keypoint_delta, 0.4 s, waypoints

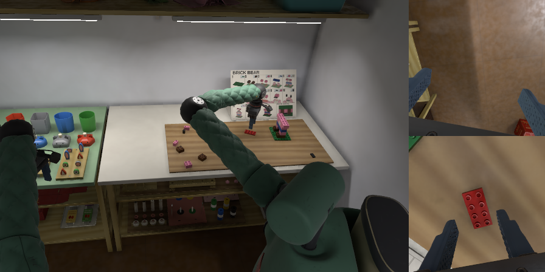R 328 1001 1535, 0 100 0, -38 0 -92, 49. L -474 745 714, 0 100 0, -18 0 -98, 110. Base. Camera 1071, 3 58 81, 100 -6 0

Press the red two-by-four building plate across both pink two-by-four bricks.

R498516500496500501503500498 L500500500 B500500500
